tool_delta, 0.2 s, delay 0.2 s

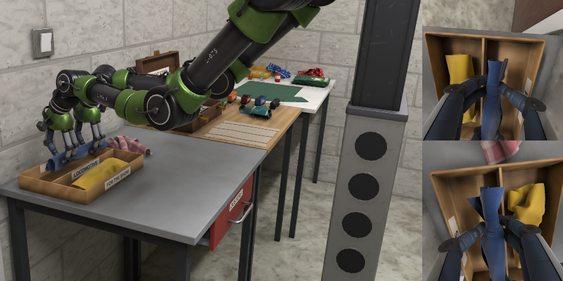R -363 504 1335, 5 100 -2, 92 -5 -38, 12, tips 0 -17 146, 12 12 148, -12 10 148. L -412 492 1211, 4 100 -2, -92 5 38, 8, tips 0 14 145, 12 -11 147, -12 -12 146. Base. Camera 1381, 2 33 94, 100 -5 0

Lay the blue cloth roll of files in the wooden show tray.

R500486528494500500488t500517494i500487495m500487494 L500514528506500500492t500494498i500506498m500506498 B500500500
